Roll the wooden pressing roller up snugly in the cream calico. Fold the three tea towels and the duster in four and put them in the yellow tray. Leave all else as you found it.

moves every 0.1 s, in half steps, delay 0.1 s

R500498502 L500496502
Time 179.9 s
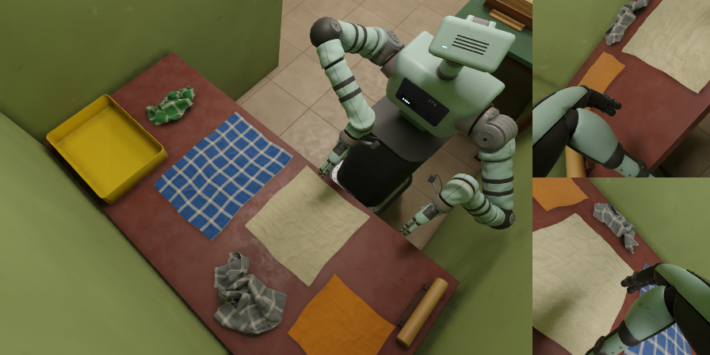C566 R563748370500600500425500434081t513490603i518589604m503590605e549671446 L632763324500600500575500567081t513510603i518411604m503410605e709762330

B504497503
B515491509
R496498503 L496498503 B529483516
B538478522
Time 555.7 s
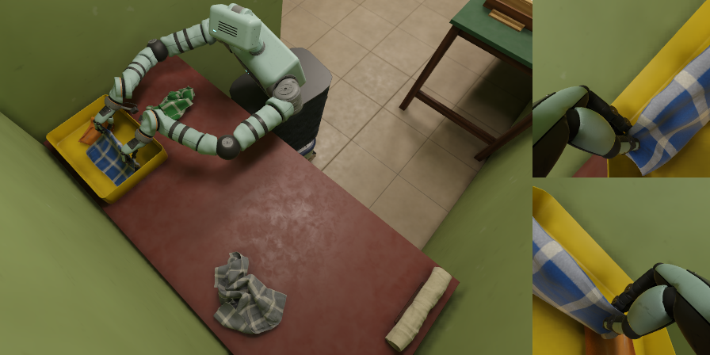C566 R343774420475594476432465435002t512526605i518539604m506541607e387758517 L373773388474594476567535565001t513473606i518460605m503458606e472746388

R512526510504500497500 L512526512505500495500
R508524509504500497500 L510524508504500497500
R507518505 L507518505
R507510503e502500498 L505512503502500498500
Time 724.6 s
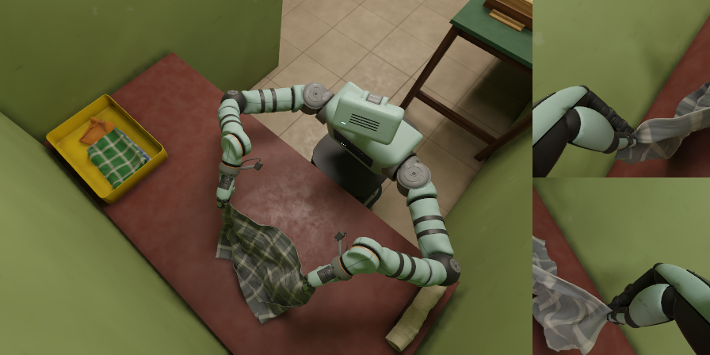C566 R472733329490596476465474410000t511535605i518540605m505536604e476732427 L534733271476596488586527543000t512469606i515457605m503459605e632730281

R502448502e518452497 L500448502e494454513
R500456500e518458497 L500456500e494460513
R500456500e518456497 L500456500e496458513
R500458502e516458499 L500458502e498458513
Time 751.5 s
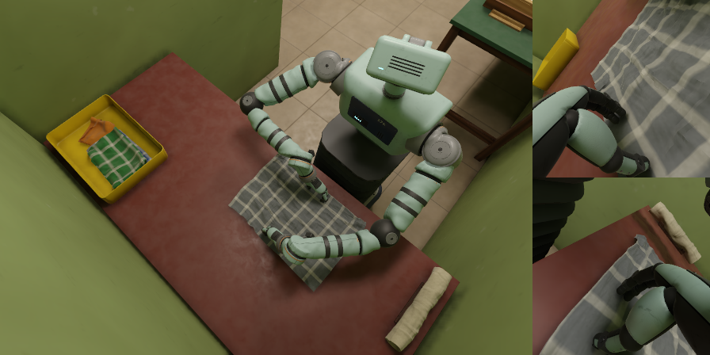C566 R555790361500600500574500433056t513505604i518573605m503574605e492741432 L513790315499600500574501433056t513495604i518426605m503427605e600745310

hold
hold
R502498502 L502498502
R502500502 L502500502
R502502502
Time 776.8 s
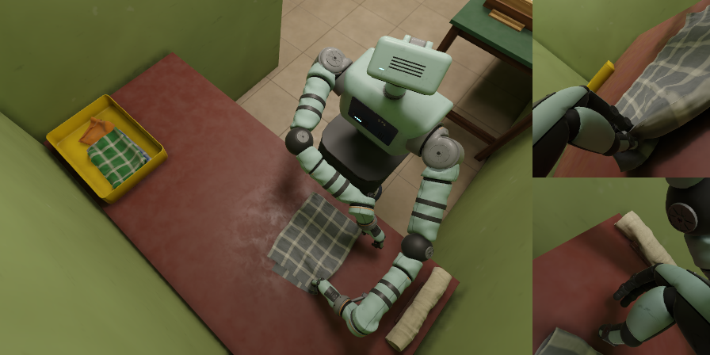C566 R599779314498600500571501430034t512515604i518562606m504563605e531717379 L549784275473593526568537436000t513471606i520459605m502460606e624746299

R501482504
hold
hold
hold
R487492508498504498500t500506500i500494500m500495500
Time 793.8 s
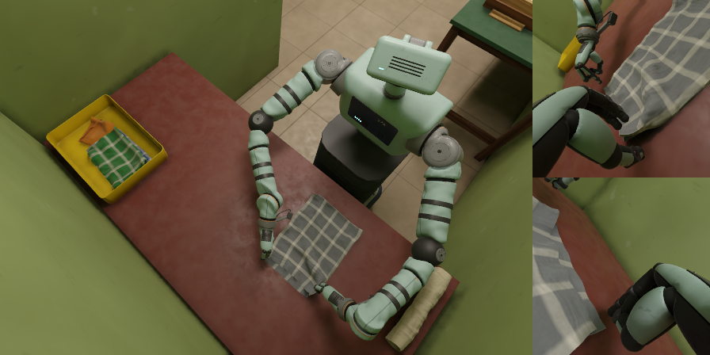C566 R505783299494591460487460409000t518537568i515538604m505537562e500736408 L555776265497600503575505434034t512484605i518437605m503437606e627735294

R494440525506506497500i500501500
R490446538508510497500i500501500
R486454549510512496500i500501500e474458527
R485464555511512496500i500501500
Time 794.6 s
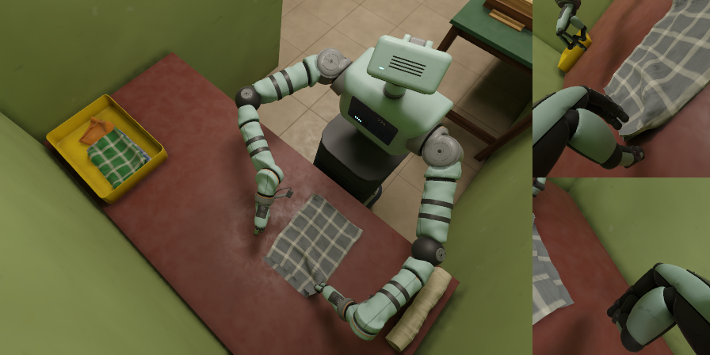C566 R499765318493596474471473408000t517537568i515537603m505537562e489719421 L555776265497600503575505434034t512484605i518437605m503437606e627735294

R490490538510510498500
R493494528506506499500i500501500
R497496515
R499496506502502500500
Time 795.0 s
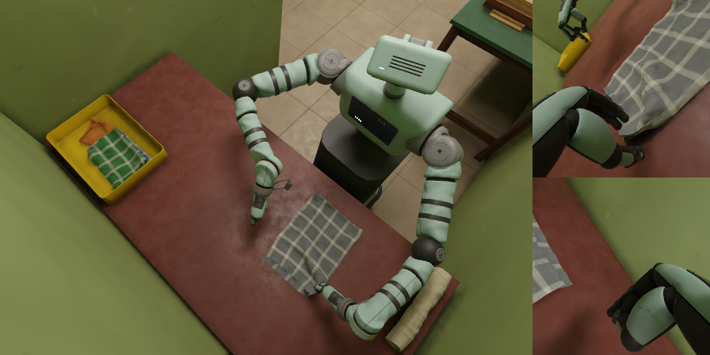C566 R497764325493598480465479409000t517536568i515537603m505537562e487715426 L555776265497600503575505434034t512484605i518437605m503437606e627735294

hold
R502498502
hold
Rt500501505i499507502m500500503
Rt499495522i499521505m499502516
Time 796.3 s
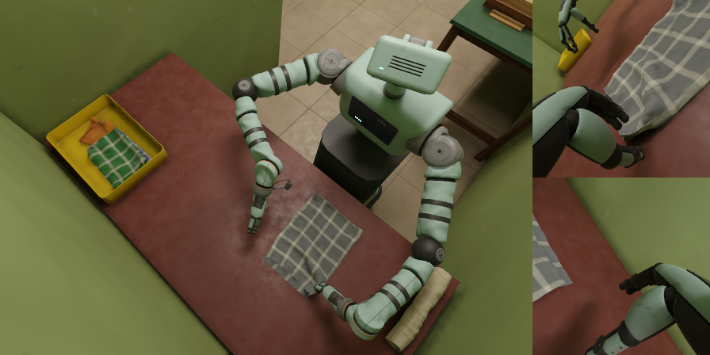C566 R497764325493598481464480409081t513491604i518585606m503589606e487715426 L555776265497600503575505434034t512484605i518437605m503437606e627735294

R505496503t499511501i500495500m500492500 L503492504500496500500t500507500i500493500m500493500
R509498505502502500500t500514501i500490500m500488500 L505488507500490500500t500511500i500490500m500489500
R513500506502504498500i500491500m500489500 L506480511500482502500
R519500505502506498500t500503500i500498500m500496500 L508476513500476502500
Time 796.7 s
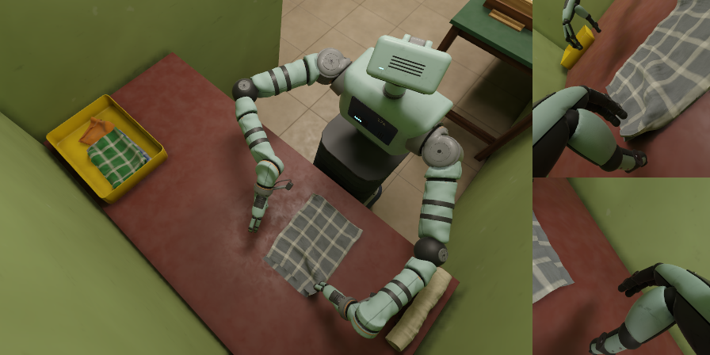C566 R498764326493598482463481409064t513502605i517577606m503580606e487715426 L555774266496600503579505439050t512491605i518430605m503429606e629736294

R523500506504508499500t500501500i500498500m500495500 L511474516500472500500
R526502508506508499500t500507500i500497500m500498500 L511474518500470500500
R526502508506508497500t500500499i500502500 L510478521500468500500
R526504508504508497500t500499500i500502500m500499500 L510486521502466500500
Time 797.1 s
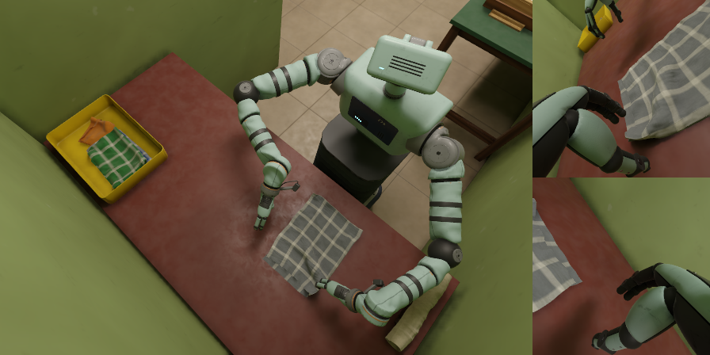C566 R503765327493599486458484411055t513507605i517574606m503575606e488715423 L557769269496600502590505457056t512495605i518427605m503426606e640736293

R526504508504508497500t500512499i500492500m500494499 L510492523502468502500
R526504508504508497500t500499500i500502499m500498500 L512494522500468502500
R525504506504506499500i500499499e507496481 L512496524500468500500
R525504506504506499500m500502500 L512498524500468500500
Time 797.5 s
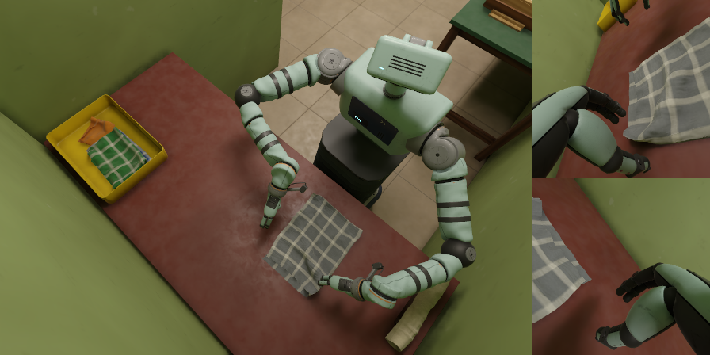C566 R509767328494599489452487413050t513510605i517574606m503572605e489716421 L560768274495600501598505482056t512495605i518427605m503426606e650736294

R526502508504506497500 L512498524500468500500
R526504508504506497500 L513498526500466498500
R525506506504506497500 L513500528502466498500
R527506505504506497500 L511500529502468500500
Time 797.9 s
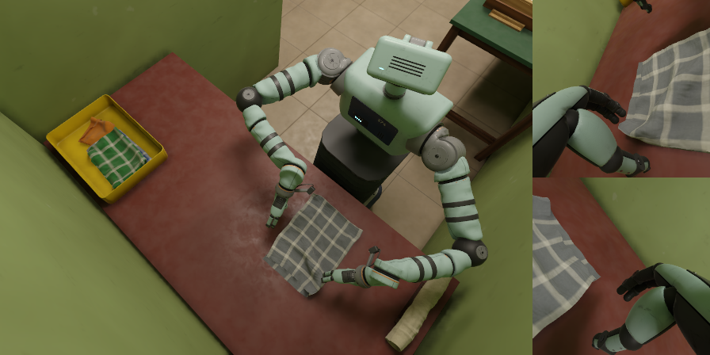C566 R515768329496600492448491415056t513505604i517573605m503574605e491716416 L563769279496600500599504511056t512495605i518427605m503426606e659734295

R527506505504506497500 L511500529500468500500
R527506503504506497500 L511500529500468498500
R527508503504508497500 L509500529502468498500
R527508501504508497500 L507502527502466498500
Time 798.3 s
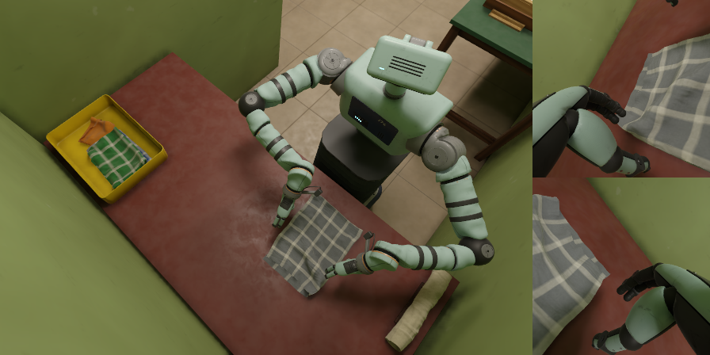C566 R522771329497600495443495418056t513505604i517573605m503574605e493717412 L565770285497600499594503535056t512495605i518427605m503426606e662733295

R531508501504508497500 L507506527502466498500
R531510501504510497500 L505512530502468498500
R532514498504510497500 L506518532502468498500
R532518494504510497500 L505522530502468498500
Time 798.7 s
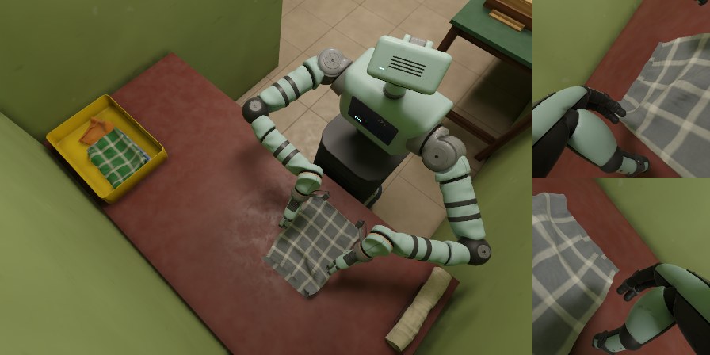C566 R528774329499600498437498422056t513505604i517573605m503574605e497718406 L566773291499600499582501558056t512495605i518427605m503426606e660736295

R529526493502510498500 L503530526502470498500
R525534490502508500500 L500540522502474498500
R517534491500506500500 L501538516500484500500
R508528497 L501530508500492500500
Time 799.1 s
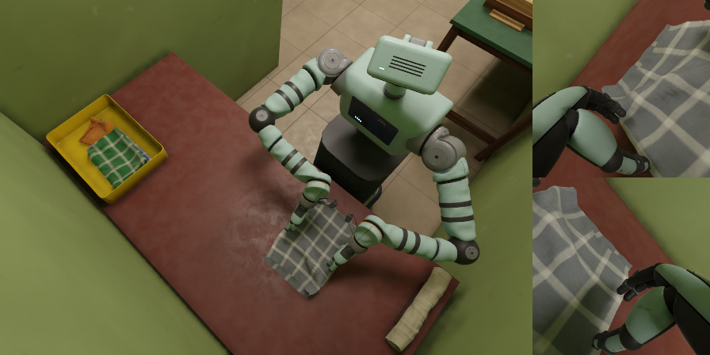C566 R533780327500600500433500426056t513505604i517573605m503574605e501721401 L567780295500600500570500571056t512495605i518427605m503426606e657741297

R502516502 L499516506
hold
R500498502
hold
hold
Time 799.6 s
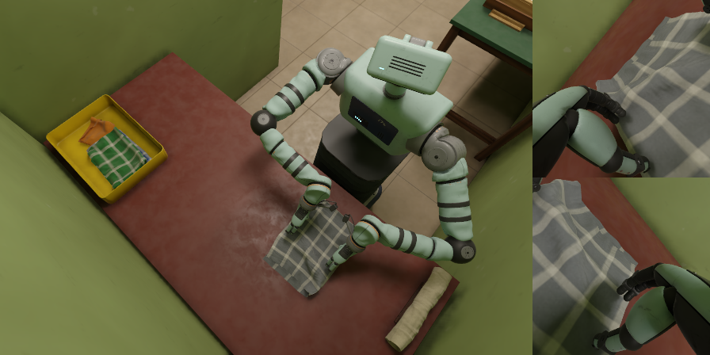C566 R534784326500600500432500427056t513505604i517573605m503574605e503725400 L567784296500600500569500573056t512495605i518427605m503426606e656744298

hold
R500502502500502500500 L500502500
R500508502 L500508500
R502516502 L500516500
R502522502500502500500 L500522500
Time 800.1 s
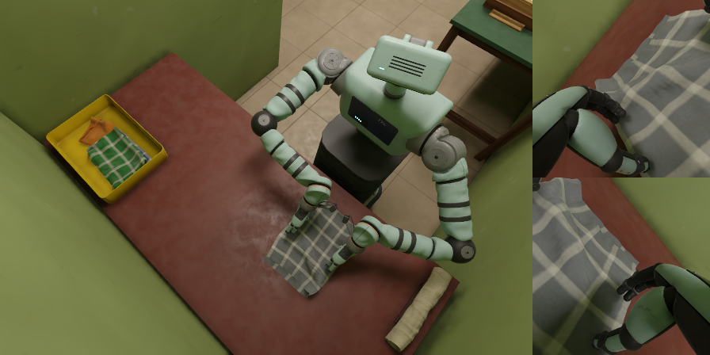C566 R534785326500600500431500427056t513505604i517573605m503574605e503725400 L567785295500600500569500573056t512495605i518427605m503426606e656745298

R500518502 L500520500498502500500
R500512502 L500512500
hold
L500498502
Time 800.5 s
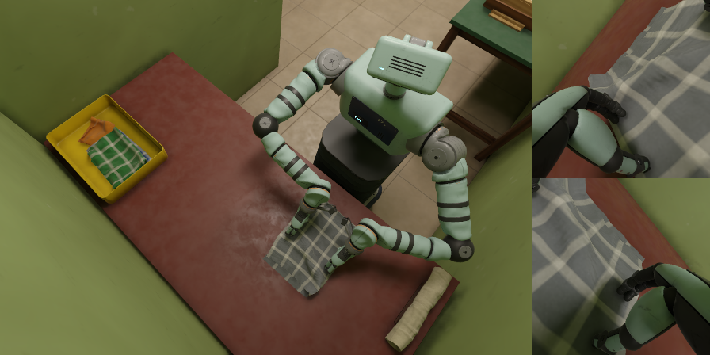C566 R534790326500600500431500428056t513505604i517573605m503574605e504728400 L566790295500600500569500572056t512495605i518427605m503426606e657747300

hold
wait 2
R500500502 L501498504
R500502502 L501502504
R500502502 L500502502
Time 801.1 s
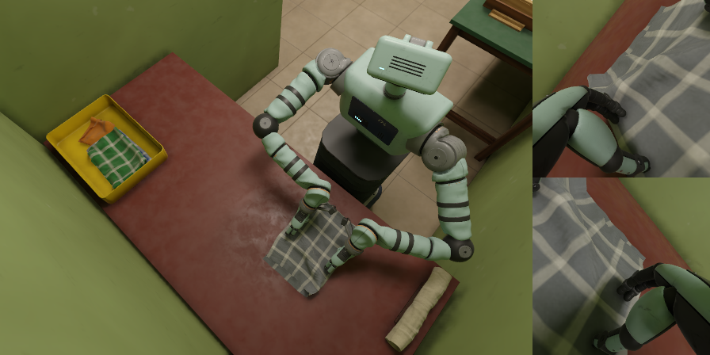C566 R534790326500600500431500428056t513505604i517573605m503574605e504729400 L567790295500600500569500572056t512495605i518427605m503426606e657747300

R500502502 L500502502
R500504502
L500502502
hold
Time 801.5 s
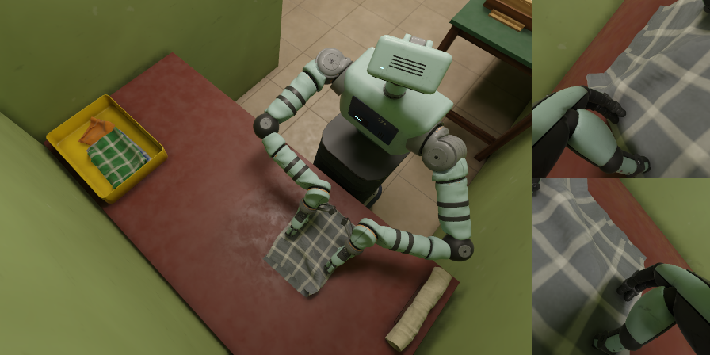C566 R534791326500600500431499428056t513505604i517573605m503574605e505729400 L567791295500600499569501572056t512495605i518427605m503426605e657748300

L498504502
Rm500500501
Lt501499500
Li500499500
Ri501500501
Rt500503500i500496500m500497500 Lt501496500i500503500m500503500
Rt500505500i500495500m500495500 L500502502t501494500i500505500m500505500
R499504504502500498500i500496500 Li500505500
Rt500505500i500495500m500495500 Lt500494500i500505500m500505500
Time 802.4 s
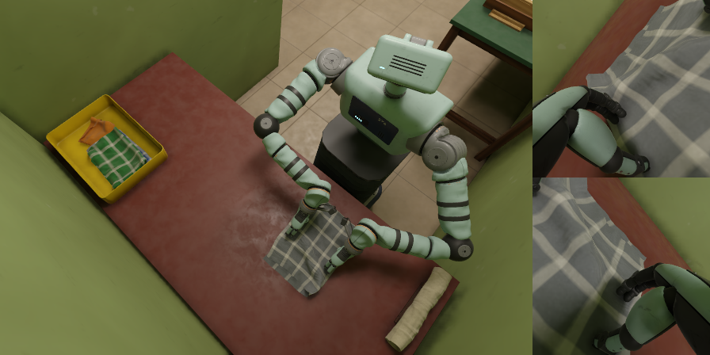C566 R534791326500600500431500428052t513506604i518571605m503571605e505729400 L566791295500600499569501572052t512493604i518430605m503429605e657748300

Rt500505500i500495500m500495500 Lt500495500i500505500m500505500
R500502502t500505500i500495500 Lt500495500i500505500m500505500
Rt500505500i500495500m500495500 Lt500495500i500505500m500505500
R500504502t500505500i500495500m500496500 L500504502t500495500i500505500m500505500
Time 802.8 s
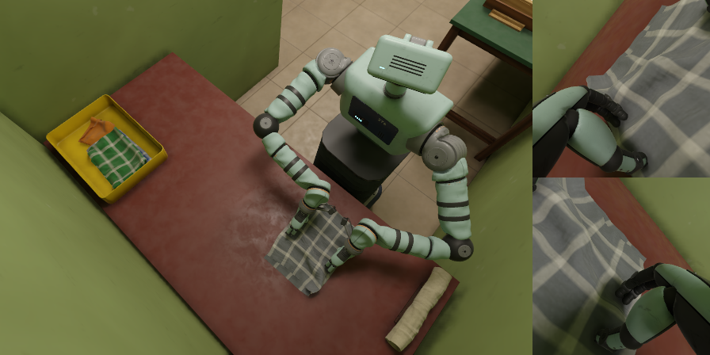C566 R534791326500600500431500428043t513511604i518567605m503566605e505729400 L566791295500600500569501572043t512490604i518434605m503434605e657748300

Ri500495500m500496500 Lt500495500i500505500m500505500
Rt500504500i500495500m500496500 L500502502i500505500m500504500
Rt500504500i500495500m500496500 Lt500495500i500505500m500504500
Rt500504500i500495500m500496500 Lt501495500i500505500m500504500
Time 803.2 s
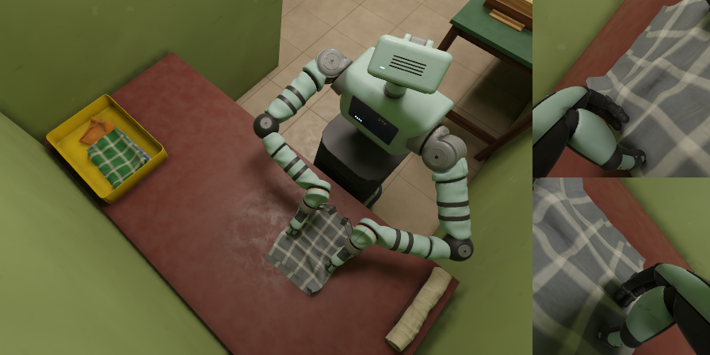C566 R534791326500600500431500428037t512514604i518563605m503562605e505729400 L566791295500600500569500572036t512487604i518439605m503439605e657748300

Rt500505500i500495500m500496500 Li500505500m500504500
R501502504t500505500i500495500m500496500 L500504502t500495500i500505500m500504500
Rt500505500i500495500m500496501 Lt500495500i500505500m500504500
R498504502t500505500i500495500m500496501 L500502502t500495500i500505500m500504500
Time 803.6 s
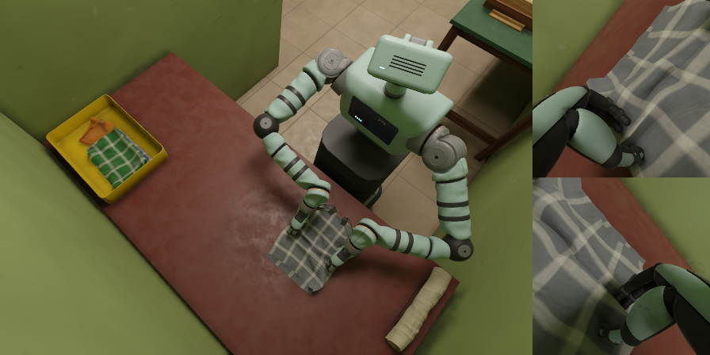C566 R534791326500600500431500428028t512517605i518558605m503558605e505729400 L566791295500600500569501572028t512484604i518444605m503443605e657748300

Rt500505500i500495500m500496500 Lt500495500i500505500m500504500
Rt500505500i500495500m500495500 Lt500495500i500506500m500504500
Rt500506500i500495500m500495500 Lt500494500i500506500m500504500
Rt500506500i500494500m500495500 L500504502t500494500i500506500m500504500
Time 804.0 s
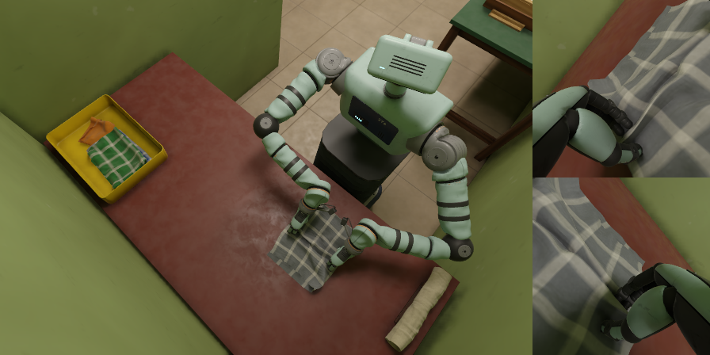C566 R534790326500600500431500428019t512521605i518553606m503553605e505729400 L566791295500600500569501572019t512480605i518449606m503448605e657748300

Rt500507500i500494500m500495500 Lt500493500i500507500m500504501
Rt500508499i500493499m500494500 L500504502t500493499i500508499m500505500
Rt501508499i500498499m500494500 Lt500492500i500502499m500506500
Rt501508499m500494499 L500504502t500497499m500506499
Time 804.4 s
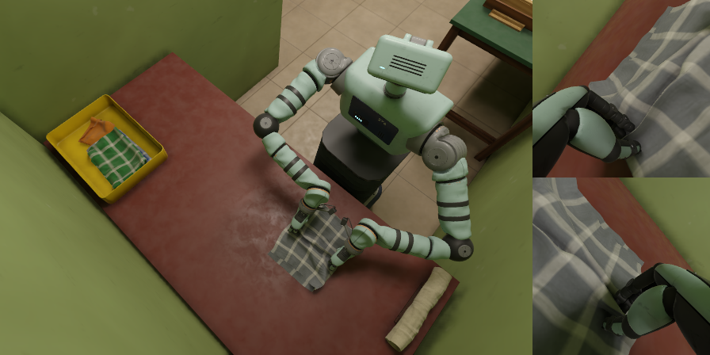C566 R534790326500600500431500428010t512526605i518549606m503547606e505729400 L566790295499600499569501572011t512476605i518454607m503452606e657748300

R501504504m500494499 L500502502t501488497i499509497m500504498
Rt501502500m500494500 Lt503473490i498518492m501509495
Rt501509498i500495499m500498499 Lt505463482i496524486m501512493
Rt503523491i499485495m501494496 Lt505462479i496524485m501512493
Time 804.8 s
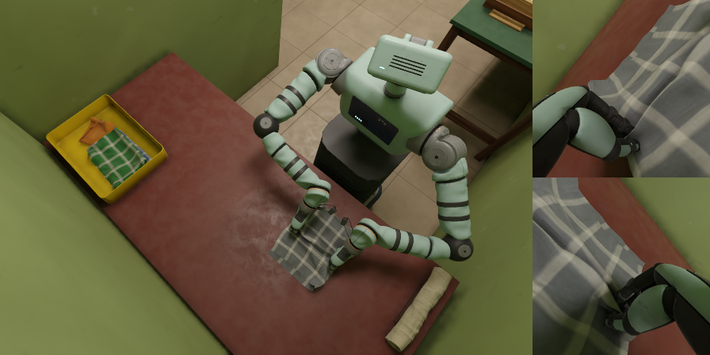C566 R535790326500600500431500428004t512529605i518549605m503541606e505729400 L566790295500600500569500572003t513473605i518460605m503456605e657748300

Rt505536481i498478489m501490493 L500504502
Rt506537478i498477487m501488492 Lt505464480m499511494
L500502502
Li496525485
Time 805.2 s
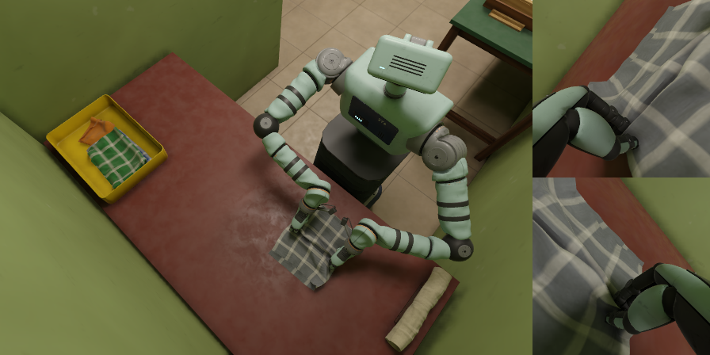C566 R534791326500600500431501428000t512532604i518545605m504542605e505729400 L566790295500600500569501572000t513471604i518459605m504457604e657748300

R498504502 Lt505464480m501512494
hold
L500504502
Li496526484
hold
hold
hold
R498506502
R498504502
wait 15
R498500502t504530484i498481490m500489494 L502498502t504468484i496522487m501510495
R498494502t504527487i498484492m500490495 L502492502t503472487i497520489m501509495
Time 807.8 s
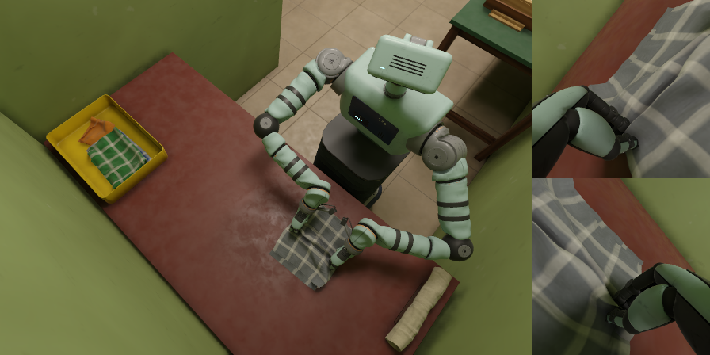C566 R534791326501600500431501428000t513533604i518545605m504542605e505729400 L566790295500600500569500572000t513471604i518459605m503457605e657748300

R498486502t503524489i498486493m500491495 L500484500t503474489i497518491m501508496
R501476504t502522490i498487494m499491495 L500476502t503476490i497517491m500507496
R503470504t501521491i496489495m498491495 L501470504t502477491i497516492
R500468502t501520492i495491496m499492496 L501468504t502478492i497515493m500507497
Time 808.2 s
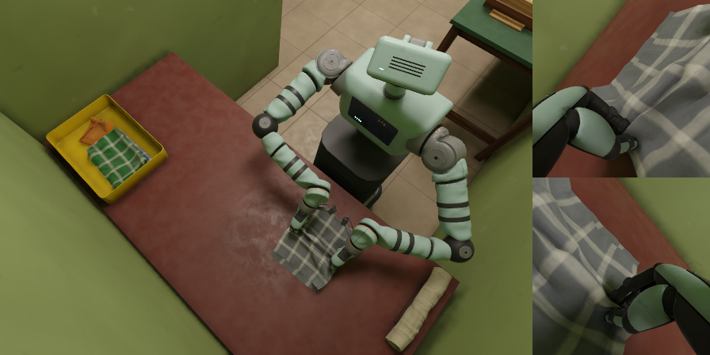C566 R534788326501600501431501428000t514532604i522544604m505542606e504728400 L566788295500600500569500572000t513471604i518459605m504457605e657746299

R498470502t502519493m501493497 L501470504t502479492m501506497
R498474502t502518493 L498474502502500498500i497514493
R500478502 L498480500t502479493
R500484502 L500484502i497513494
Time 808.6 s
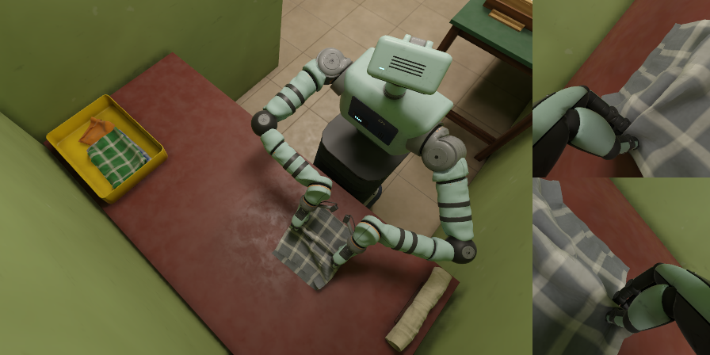C566 R534782326500600500431501428000t513533605i518545605m504542606e503724400 L566782295501600500569499572001t513471605i519459605m503457605e656743297

Lt502480493
hold
hold
Rt501517493
hold
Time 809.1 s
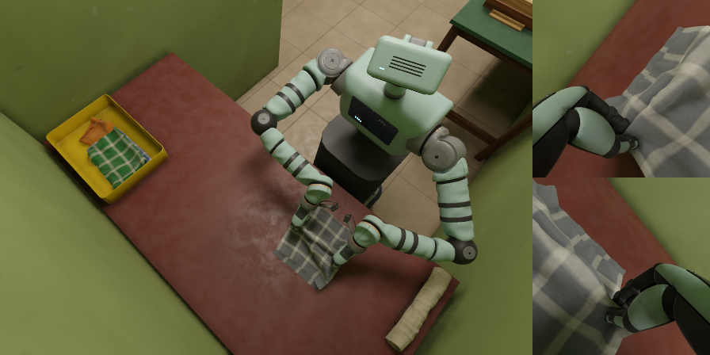C566 R534781326500600500431501428000t514533605i518545605m505542606e503723400 L567780295501600500569499572000t513471605i518459605m503457605e656742297

R500496502498502500500 L498498502
hold
hold
R501498504
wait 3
R500490502 L500490502
